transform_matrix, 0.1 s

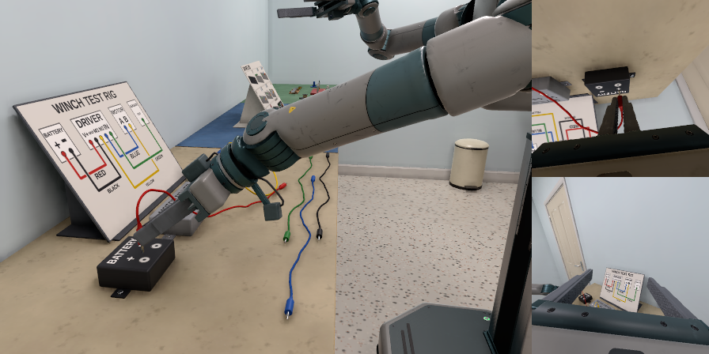R 592 -116 1267, 74 66 -7, 63 -73 -25, 128. L 720 581 890, 79 5 -61, -7 100 0, 11. Camera 410 1128 1187, 20 -93 -32, -98 -21 0
right matrix: 0.221 0.630 0.745 0.592 -0.144 -0.734 0.663 -0.116 0.965 -0.254 -0.072 1.267; gripper: 0.128
left matrix: -0.612 -0.071 0.788 0.720 -0.046 0.997 0.054 0.581 -0.790 -0.003 -0.613 0.890; gripper: 0.011

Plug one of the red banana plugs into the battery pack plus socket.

right matrix: 0.220 0.630 0.745 0.592 -0.144 -0.735 0.663 -0.116 0.965 -0.253 -0.071 1.267
left matrix: -0.612 -0.071 0.787 0.720 -0.046 0.997 0.054 0.580 -0.789 -0.003 -0.614 0.882; gripper: 0.000
